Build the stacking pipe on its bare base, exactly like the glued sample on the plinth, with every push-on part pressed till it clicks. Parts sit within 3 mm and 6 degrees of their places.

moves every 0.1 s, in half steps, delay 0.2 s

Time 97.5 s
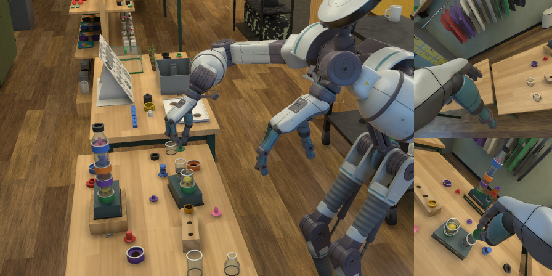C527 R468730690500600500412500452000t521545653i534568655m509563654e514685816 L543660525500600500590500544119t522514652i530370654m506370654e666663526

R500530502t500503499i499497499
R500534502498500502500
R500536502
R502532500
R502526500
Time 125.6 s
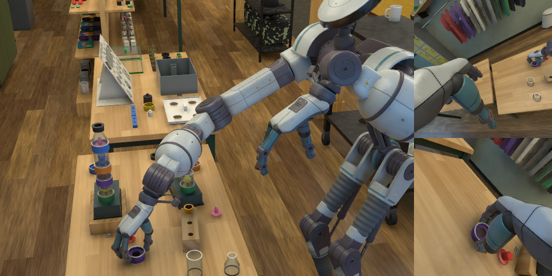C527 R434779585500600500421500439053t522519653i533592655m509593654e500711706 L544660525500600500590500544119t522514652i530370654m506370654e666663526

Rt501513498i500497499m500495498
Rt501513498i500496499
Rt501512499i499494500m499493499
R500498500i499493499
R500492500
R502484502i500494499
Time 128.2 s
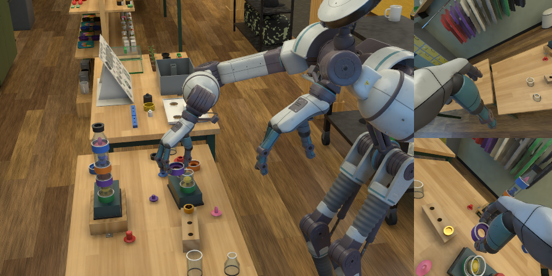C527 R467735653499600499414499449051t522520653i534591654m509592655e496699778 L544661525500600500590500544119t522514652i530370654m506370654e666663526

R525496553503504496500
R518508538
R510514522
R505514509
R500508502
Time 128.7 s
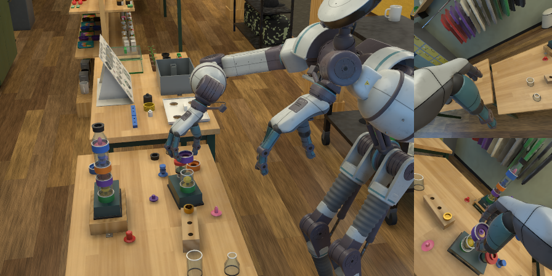C527 R474733667500600500413500452051t522520653i534591654m509592655e502695794 L544660525500600500590500544119t522514652i530370654m506370654e666663526

hold
hold
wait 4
R500510500
R502520502
R502532502
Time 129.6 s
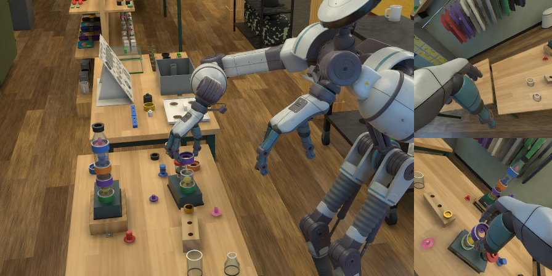C527 R474734668501600500413501452051t522520653i534591654m509592655e503696795 L543660525500600500590500544119t522514652i530370654m506370654e666663526

R500536500
R500536500e504508501
R500532500
R500524500
R502518500
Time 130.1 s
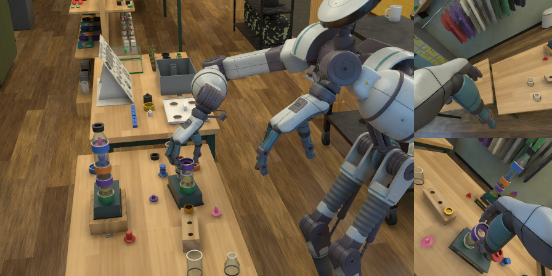C527 R474742668501600500413501452051t522520653i534591654m509592655e504698796 L543660525500600500590500544119t522514652i530370654m506370654e666663526

R502514500
R500514500502500500500t500513498i498495499m501495498
R500512500
R500512500
R500508500
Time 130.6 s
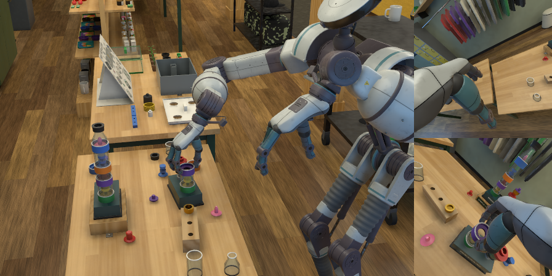C527 R474747668501600501413501452051t522520653i534591654m509592654e505700796 L544660525500600500590500544119t522514652i530370654m506370654e666663526

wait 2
R500502500t502521497i499490499m500490498
Rt503532493i499485497m499485496
R500504500t503534492i499484497m499484496
R500508500t503535491i499483496m499483495
R500516500
R500524500
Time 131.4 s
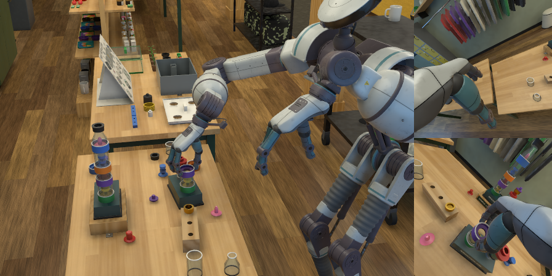C527 R474749668500600501413501452049t521522653i533590655m509592654e505701796 L544660525500600500590500544119t522514652i530370654m506370654e666663526

R500534500
R500542502
R500540502
hold
hold
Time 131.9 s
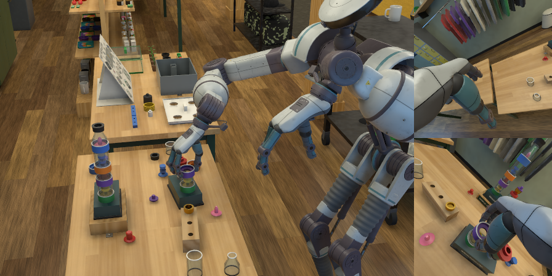C527 R474751668500600501412500452048t522522653i533589654m509591653e506702796 L544660525500600500590500544119t522514652i530370654m506370654e666663526

hold
R498524502t501518498i499492499m500492499
R498518502t500501500i500500501m500499500
R498514502t500499500i500501500m500501500
R500510502
R500502502500500500500t500501500i500500499
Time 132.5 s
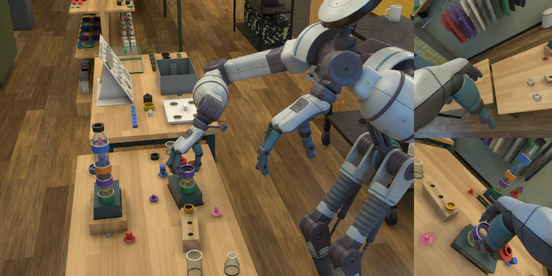C527 R474751668500600501412500452051t522520653i534590655m509591653e506703796 L544660525500600500590500544119t522514652i530370654m506370654e666663526

Rt500500499i500501500m500501500
R500496500t500497500i500505500m500505500e498490502
R500492500t499493500i500511501m500510501
R498486500t499494500i500510500
R500482500t499498500i500506500m500504500
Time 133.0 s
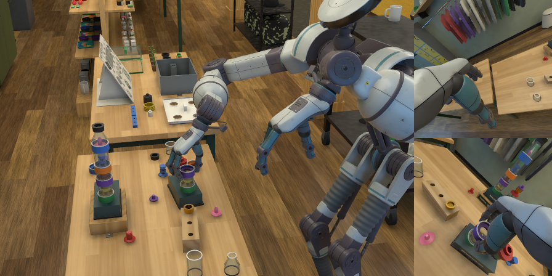C527 R474751668500600501412501452057t522517653i534594654m509596653e505702796 L544660525500600500590500544119t522514652i530370654m506370654e666663526

R498466500i500501500
R497454495m500499500
R489450484
R477458468500498500500
R462476449500496500500
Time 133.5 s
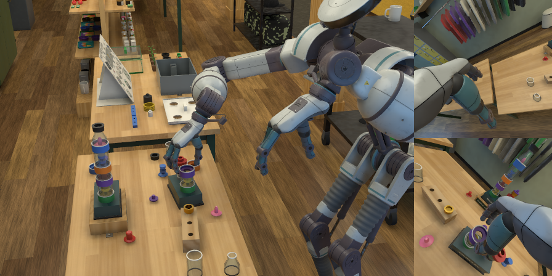C527 R473743668500600501412500452068t521514653i534602655m509602654e504699795 L544660525500600500590500544119t522514652i530370654m506370654e666663526

R449492434500496500500e471502434
R441508421500496500500e469504423
R438518416500494500500
R438528414500494500500
R436530414498494502500
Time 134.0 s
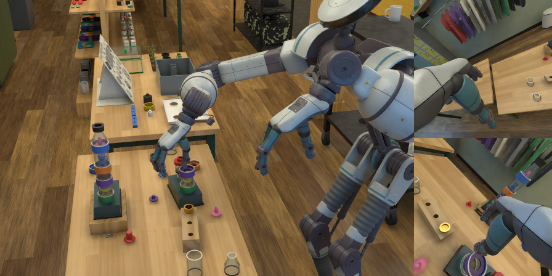C527 R461740651501600501414501449067t521514653i534602655m509601654e497699780 L543660525500600500590500544119t522514652i530370654m506370654e666663526

R436534414498494502500
R436534416497494504500e486508416
R436534416497494504500
R438534416498494502500
R441542419500494502500
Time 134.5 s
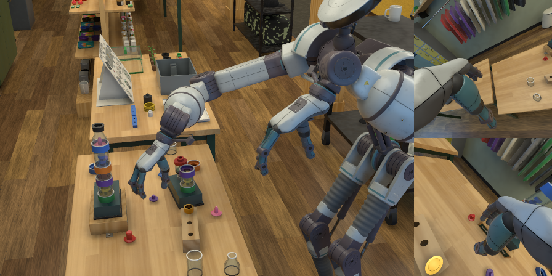C527 R444748629501600501417501444067t521514653i534602655m509601654e492703757 L543660525500600500590500544119t522514652i530370654m506370654e666663526

R442546423
R450552436497496504500e505508424
R462554451497496504500
R475552469
R485548481
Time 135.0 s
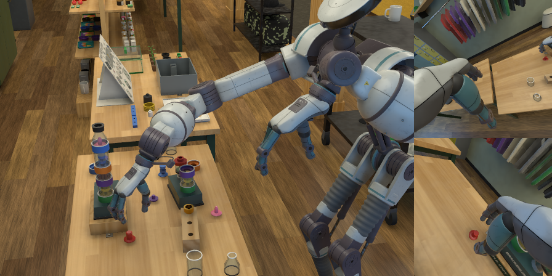C527 R429759609501600501420502440067t521514653i534602655m509601654e492704733 L543660524500600500590500544119t522514652i530370654m506370654e666663526

R491536492
R499524496
R500512500
hold
hold
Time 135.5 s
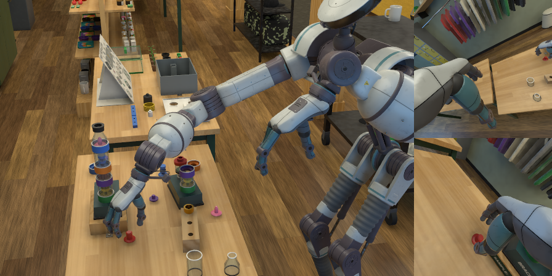C527 R426769605500600500420500440067t521514653i534602655m509601654e494708725 L543660525500600500590500544119t522514652i530370654m506370654e666663526

hold
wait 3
R501504508t500504500i500496500m500497500
R500508514t500505500i500495500m500495500
R499516516t500505500i500495500
R500518512t500504500i500495500m500495500
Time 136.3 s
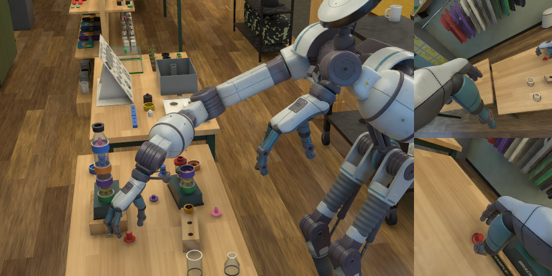C527 R426769606500600500420500440064t521516653i534600655m509600654e494708726 L544660524500600500590500544119t522514652i530370654m506370654e666663526

R501522506t500504500i500495500m500495500
R500520500t500504500i500495500m500495500
R500518498t500504500i500495500m500495500
R500512500t500504500i500495500m500495500
Rt500504500i500495500m500495500
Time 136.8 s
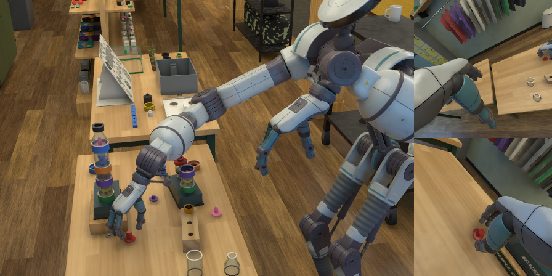C527 R426774608500600500420500440050t521522653i534592655m509592654e495711728 L544660525500600500590500544119t522514652i530370654m506370654e666663526

Rt500504500i500495500m500495500
R500500500t500504500i500495500m500495500
Rt500504500i500495500m500495500
Rt500504500i500495500m500495500
Rt500504500i500495500m500495500
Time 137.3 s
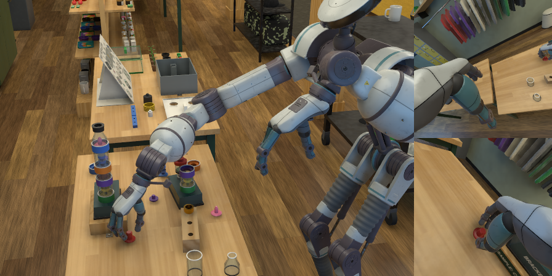C527 R426775608500600500420500440036t522528653i534584655m509584654e496712728 L543660525500600500590500544119t522514652i530370654m506370654e666663526

Rt500504500i500495500m500495500
Rt500504500i500495500m500495500
Rt500504500i500495500m500495500
Rt500504500i500494500m500495500
Rt499505500i500494500m500495500
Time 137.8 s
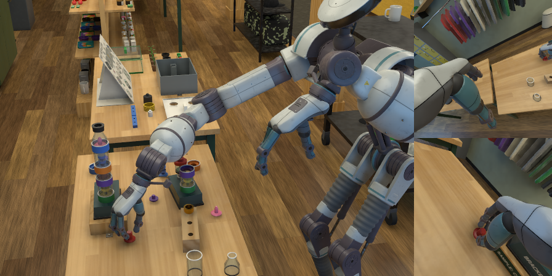C527 R426775608500600500420500440023t522533653i534576655m509577654e496712728 L543660525500600500590500544119t522514652i530370654m506370654e666663526

Rt499505500i500494500m500495500
Rt499500500i500494500m499500500
Rt500503499i500498499m500499499
Rt501507498i499498498m500497498
Rt501509498i499499499
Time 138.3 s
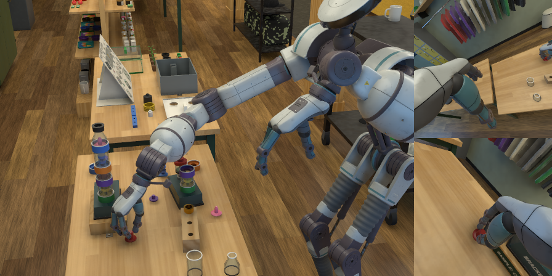C527 R426775608500600500420500440015t521536654i534569655m509572655e496712728 L544660525500600500590500544119t522514652i530370654m506370654e666663526

Rt501506499
hold
Ri499497499
R500492500
R502482500e493486505
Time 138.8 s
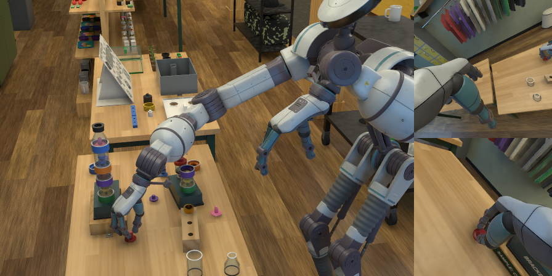C527 R426775608500600500420500440014t521537653i534570655m509572654e496712728 L544660525500600500590500544119t522514652i530370654m506370654e666663526

R502462500
R504446503
R513426504
R523418508
R540422513500502498500e486472532
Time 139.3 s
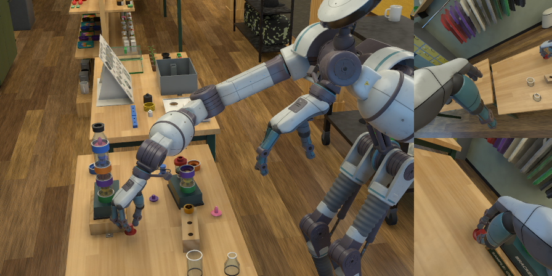C527 R427766609500600500420500440014t521537653i534570655m509572654e494708729 L543660524500600500590500544119t522514652i530370654m506370654e666663526

R555436520500504498500t501507498e489478541
R571448535500504500500i500497499e495490554
R581458549500504498500e499498565
R578460564500506498500e501496573
R572460576500506498500e503492578
